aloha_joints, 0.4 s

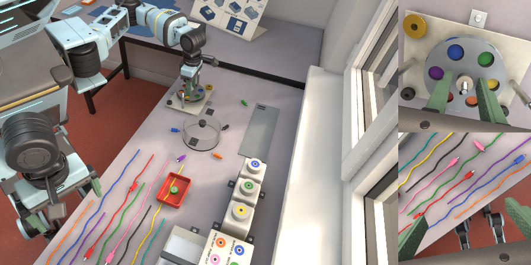R joints 144 10 -88 87 -72 96 -102, 498 9 199, 0 0 -100, 0 -100 0, 110. L joints 121 128 -88 121 91 -87 20, 210 599 52, 0 0 -100, 45 -89 0, 34. Torso joints 255. Base. Camera 858 3 732, -48 49 -73, 67 74 6
[2.115, 2.232, -1.541, 2.113, 1.596, -1.510, 0.348, 0.31, 2.519, 0.181, -1.538, 1.515, -1.264, 1.675, -1.785, 1.00, 0.255, 0.000, 0.000, 0.000]

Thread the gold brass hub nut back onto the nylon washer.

[2.111, 2.233, -1.515, 2.111, 1.611, -1.528, 0.346, 0.31, 2.519, 0.182, -1.538, 1.515, -1.264, 1.675, -1.785, 1.00, 0.255, 0.000, 0.000, 0.000]
